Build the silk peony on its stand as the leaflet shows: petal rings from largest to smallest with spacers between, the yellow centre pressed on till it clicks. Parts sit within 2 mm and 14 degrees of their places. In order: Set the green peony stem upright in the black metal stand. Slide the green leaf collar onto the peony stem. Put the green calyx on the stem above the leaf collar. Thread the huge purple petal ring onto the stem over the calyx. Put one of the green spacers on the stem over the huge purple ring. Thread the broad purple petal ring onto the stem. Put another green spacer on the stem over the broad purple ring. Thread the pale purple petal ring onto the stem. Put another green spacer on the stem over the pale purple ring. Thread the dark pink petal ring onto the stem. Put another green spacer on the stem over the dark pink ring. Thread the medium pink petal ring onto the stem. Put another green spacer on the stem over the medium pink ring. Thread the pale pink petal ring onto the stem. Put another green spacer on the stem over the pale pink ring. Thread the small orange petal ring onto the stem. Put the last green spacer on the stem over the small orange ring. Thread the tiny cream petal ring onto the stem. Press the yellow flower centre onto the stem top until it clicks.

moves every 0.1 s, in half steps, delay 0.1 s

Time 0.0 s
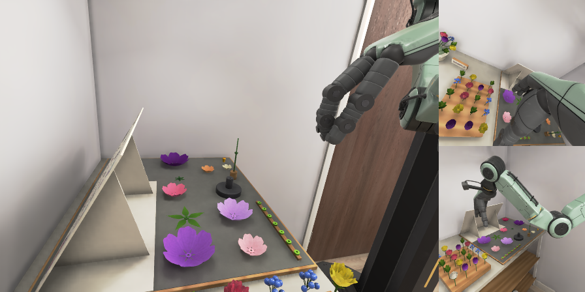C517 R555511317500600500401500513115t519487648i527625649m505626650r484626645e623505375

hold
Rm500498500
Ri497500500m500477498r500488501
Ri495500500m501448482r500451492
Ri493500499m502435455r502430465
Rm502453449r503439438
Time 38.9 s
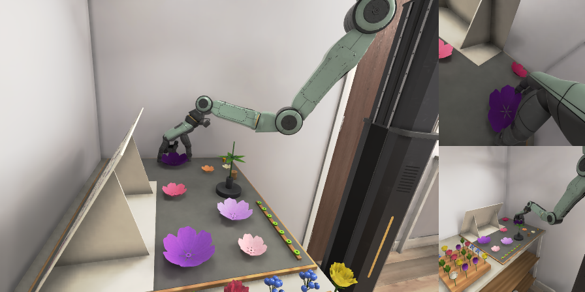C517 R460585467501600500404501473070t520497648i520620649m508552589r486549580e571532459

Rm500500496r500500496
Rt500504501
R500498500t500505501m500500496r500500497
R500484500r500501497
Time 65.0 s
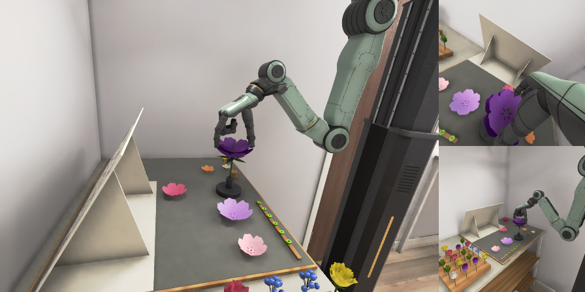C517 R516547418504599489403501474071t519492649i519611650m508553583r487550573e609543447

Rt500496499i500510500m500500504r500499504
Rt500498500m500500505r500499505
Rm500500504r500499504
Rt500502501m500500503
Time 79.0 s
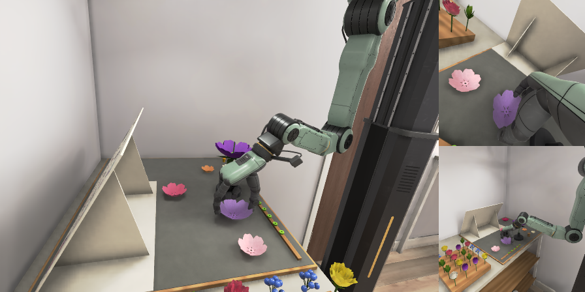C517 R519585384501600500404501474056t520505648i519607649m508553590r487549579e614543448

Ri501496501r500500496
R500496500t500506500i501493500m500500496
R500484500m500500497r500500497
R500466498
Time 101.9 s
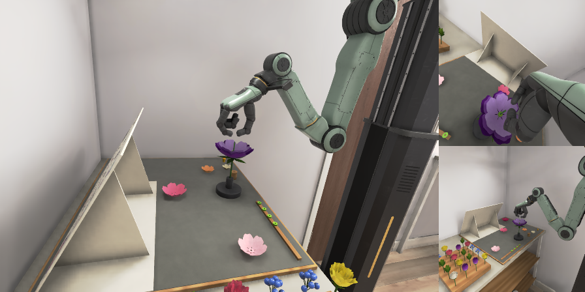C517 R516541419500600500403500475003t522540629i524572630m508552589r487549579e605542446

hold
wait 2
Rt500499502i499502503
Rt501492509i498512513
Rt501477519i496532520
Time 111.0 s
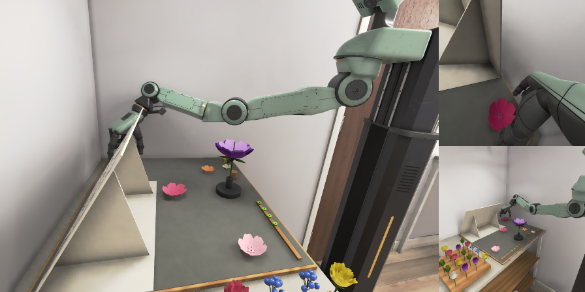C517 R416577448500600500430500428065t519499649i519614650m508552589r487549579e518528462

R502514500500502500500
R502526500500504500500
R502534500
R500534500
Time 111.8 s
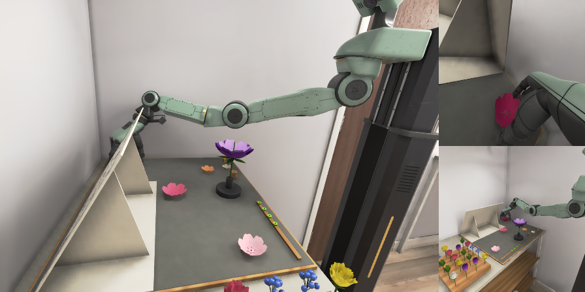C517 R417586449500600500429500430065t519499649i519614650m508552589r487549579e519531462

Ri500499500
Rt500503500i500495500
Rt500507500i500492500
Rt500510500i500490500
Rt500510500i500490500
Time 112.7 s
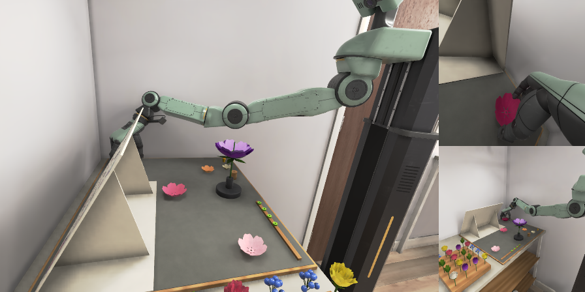C517 R417586449500600500429500430051t520507649i519602650m508552589r487549579e520531462

Rt500504500i501496501r500500496
R500498500m500500496
R500486500m500500497r500501497
R500474500i500497500
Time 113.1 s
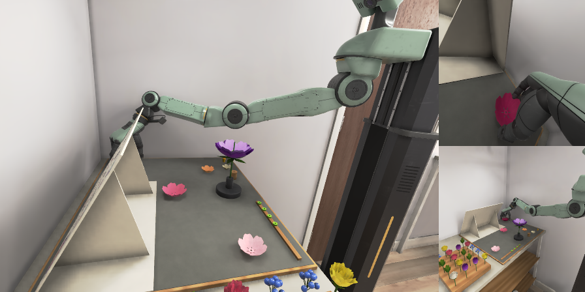C517 R417585449500600500429500430050t520508649i520602650m508553585r487549576e520531462

R500480500
hold
R500500500500502498500
hold
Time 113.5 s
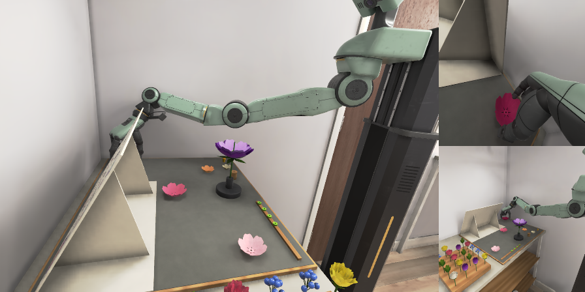C517 R417582449500600500429500430050t520508649i520602650m508552583r487550574e519531462

R500500500500500500500
hold
R500494500
R500484500e500488500
R500474500e502474500
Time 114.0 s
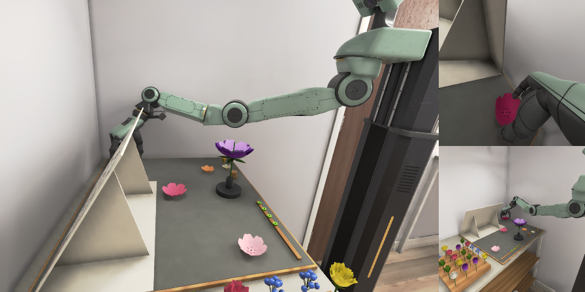C517 R416581449501600500428501430050t520508649i520602650m508552583r487550574e519530462

R502466500e502464500
R502458500e500460500
R500450500e500460500
R500454500e500462500
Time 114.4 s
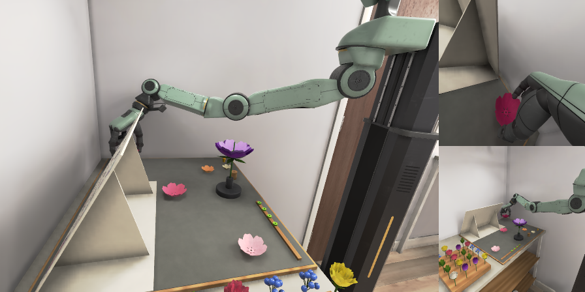C517 R417572449501600500428501430050t520508649i520602650m508552583r487550574e519523462

R500460500e500462500
R500466500e500464500
R500466500e500466500
R500470498e500468500
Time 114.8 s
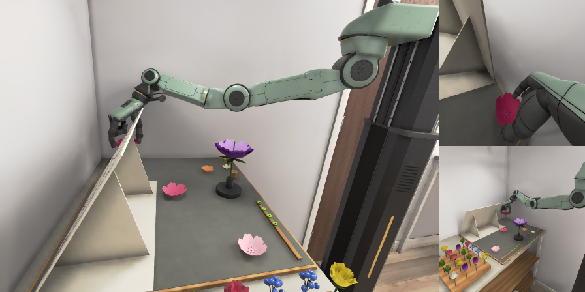C517 R416564449501600500428501430050t520508649i520602650m508552583r487550574e519515462

R500468500e500466500
R502466500e500466500
R500464500e502464500
R500464500e500464500
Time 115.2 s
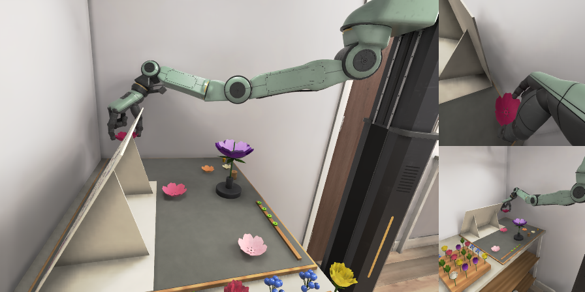C517 R417556449501600500428501430050t520508649i520602650m508552583r487550574e519507462

R500466500e500466500
R500466500e500466500
R500466500e500466500
R500468500e500466500
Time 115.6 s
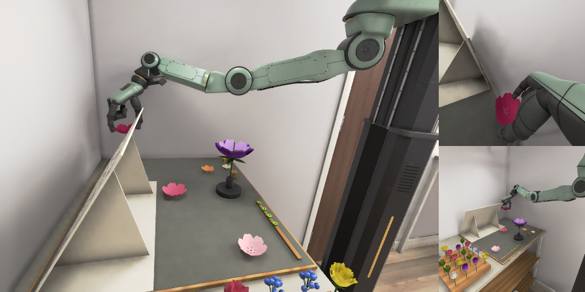C517 R416549449501600500428501430050t520508649i520602650m508552583r487550574e519500462

R502468500e502466500
R500462500e502462500
R500462500e500462500
R500462500e500462500
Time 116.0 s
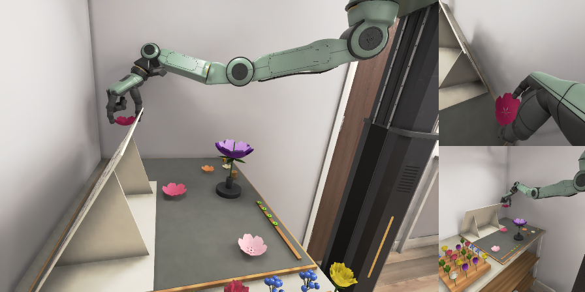C517 R416541449501600500428501430050t520508649i520602650m508552583r487550574e519492462

R500464500e500464500
R500464500e500466500
R500466500e500466500
R500466500e500466500
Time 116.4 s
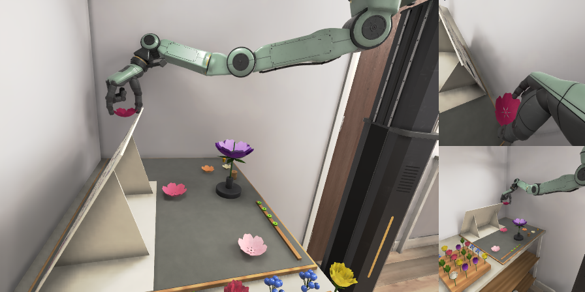C517 R416533449501600500428501430050t520508649i520602650m508552583r487550574e519484462

R500470500e502468500
R500476498e502470499
R500486498e502476499
hold
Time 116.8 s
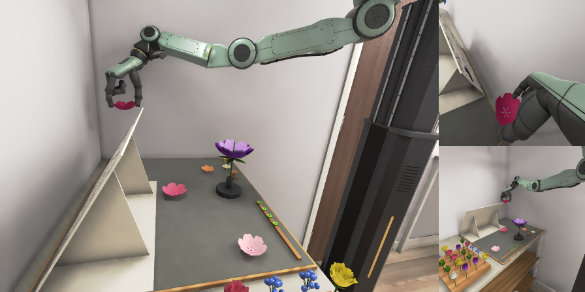C517 R417527449501600500428501430050t520508649i520602650m508552583r487550574e519477462

hold
R500498502
hold
hold
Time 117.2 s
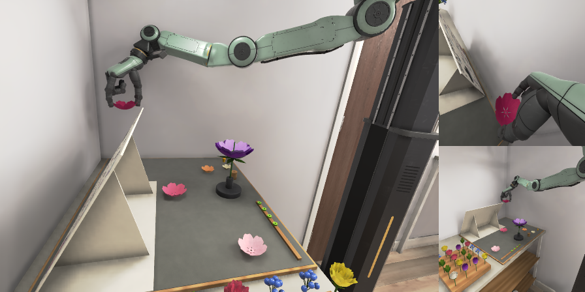C517 R417527449501600500428501430050t520508649i520602650m508552583r487550574e519475462

B498500500
B489500500
B476500500
B463500500
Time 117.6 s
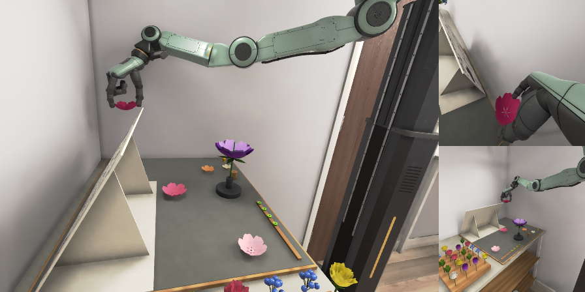C517 R419528448501600500428501430050t520508649i520602650m508552583r487550574e521475461

B454500500
R509492498 B450500500
B452500500
B457500500
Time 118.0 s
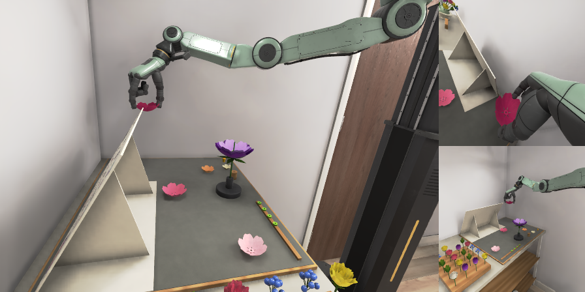C517 R440526445500600500429501430050t520508649i520602650m508552583r487550574e539475459

B467500500
B481500500
hold
hold
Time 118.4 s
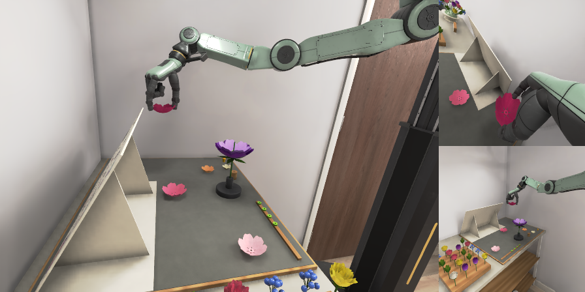C517 R453526444500600500428500430050t520508649i520602650m508552583r487550574e554476457

hold
hold
hold
R518498494500504500500
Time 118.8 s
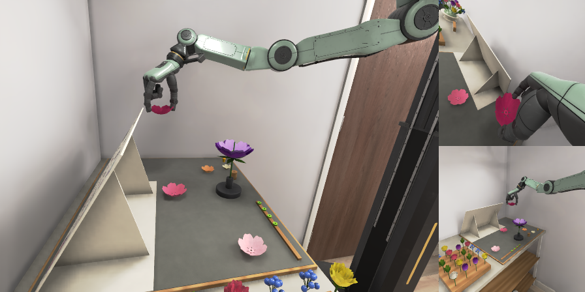C517 R451527444501600500428501430050t520508649i520602650m508552583r487550574e554475457

R527504490500506500500
R534510486500508500500
R541508484500510500500
R550508482500512500500
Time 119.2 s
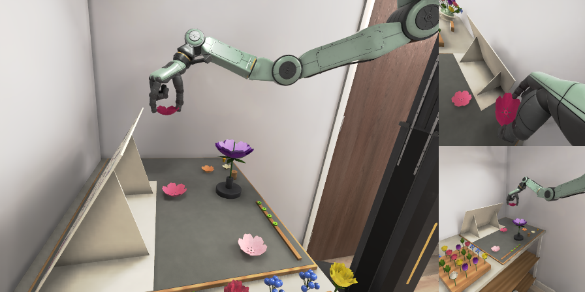C517 R457528442500600500425500434050t520508649i520602650m508552583r487550574e559487456

R552506480500512498500
R559508478500514498500
R564510477500516498500
R568512474500518498500
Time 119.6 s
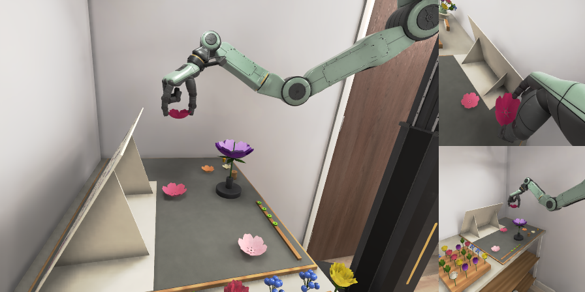C517 R469529437500600500418500442050t520508649i520602650m508552583r487550574e568504452

R576512470500520498500
R585512466500520498500t501503500m500500499r500500499
R591514465499522498500
R593514466499524498500
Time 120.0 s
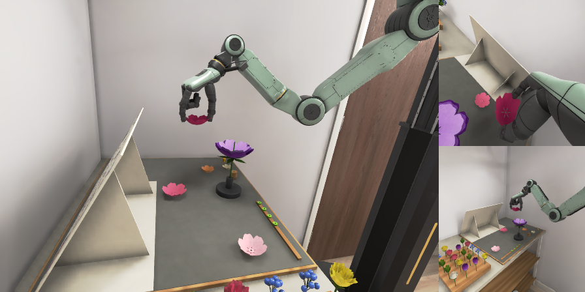C517 R486532431499600500410500455050t520508649i520602650m508553583r487550573e582519447

R589514465500522498500
R581512467500520498500
R564510475500516498500
R546508483500512498500
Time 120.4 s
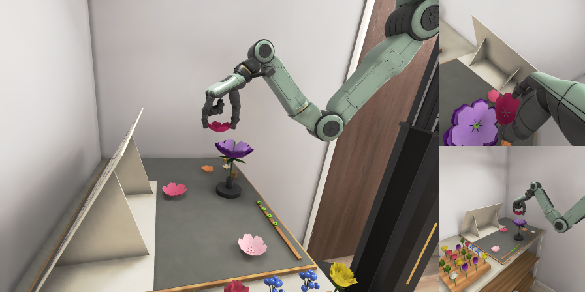C517 R505534424499600500404499471050t520508649i520602650m508552582r487550573e598531441

R523506491
R507502498
hold
hold
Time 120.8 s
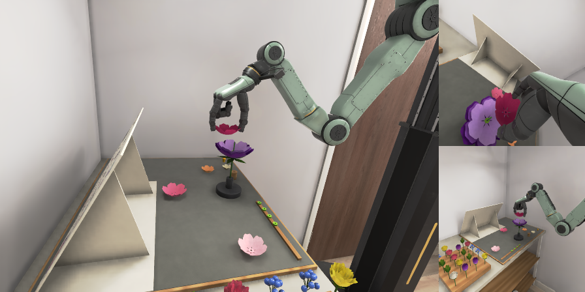C517 R510535422500600500403500475050t520508649i520602650m508552582r487550573e603533440

R517506488505500505500
R535508476508500510500
R539508475
R530506481501500502500
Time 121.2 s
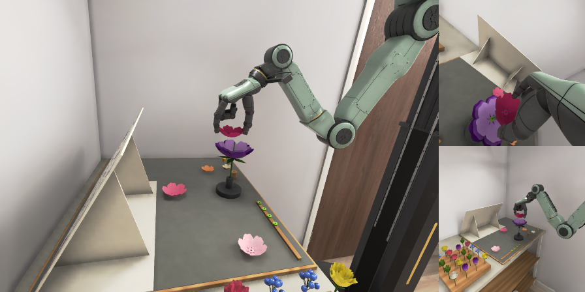C517 R514536419495600503403496474050t520508649i520602650m508552582r487550573e608536438

R515508491
R503508497
R498506500
R500506500
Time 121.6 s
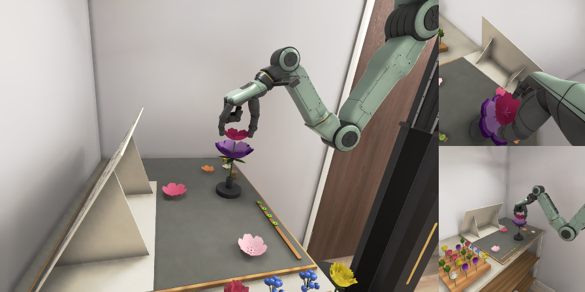C517 R517538417495600504403496475050t520508649i520602650m508552582r487550573e612537438

R502506500
R500506502
R498506501
R498506501
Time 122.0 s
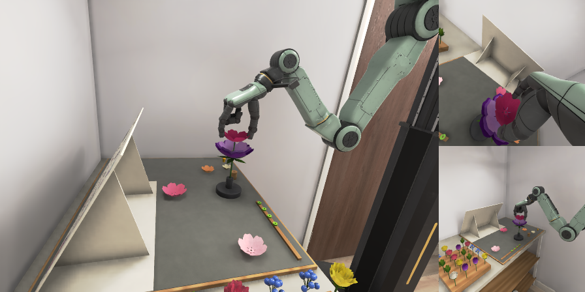C517 R517539417495600504403496475050t520508649i520602650m508552582r487550573e613538438

R498508500
R500510500
hold
hold
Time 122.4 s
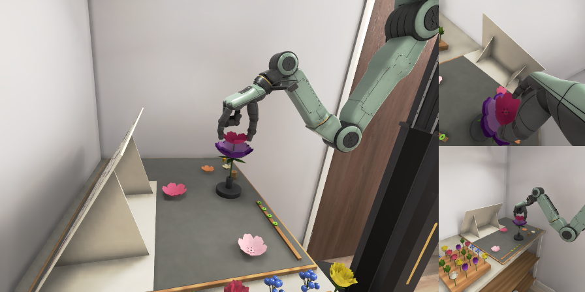C517 R517541417495600504403496475050t520508649i520602650m508552582r487550573e614538438

hold
hold
R500510500
R500518502t499503500
R501520502
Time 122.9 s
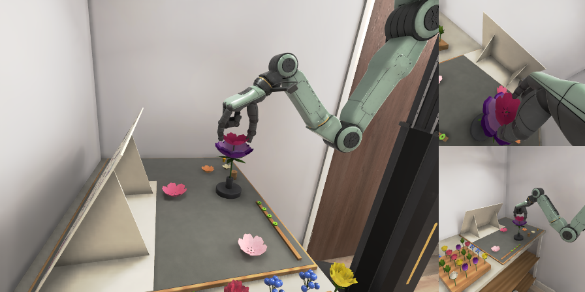C517 R517542417495600504403496474050t520508649i520602650m508552582r487550573e614538438

R501516502t499502500
Rt500501500i500499500
R500502500t501500500i500501500
Rt501499500
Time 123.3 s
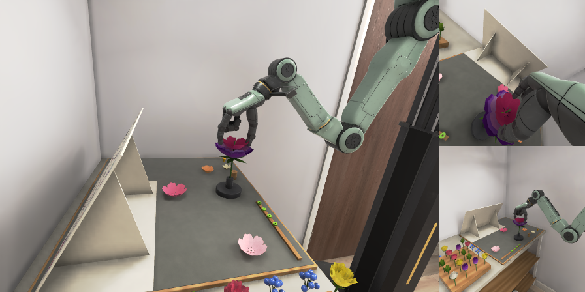C517 R517545418495600504403496475051t520508649i520602650m508552582r487550573e616539439

Ri500501500
Rt500498500i500501500
Rt500496500i500503500
Rt500496500i500504500
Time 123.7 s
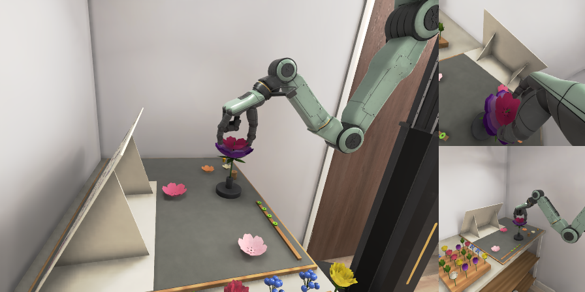C517 R517545417495600504403496475053t520506649i520603650m508552582r487550573e616539438

Rt500498500i500504500m500500503r500499503
Rt499499500i500503500m500500505r500499505
R500498500m500500506r500499505
R500488500r500500504
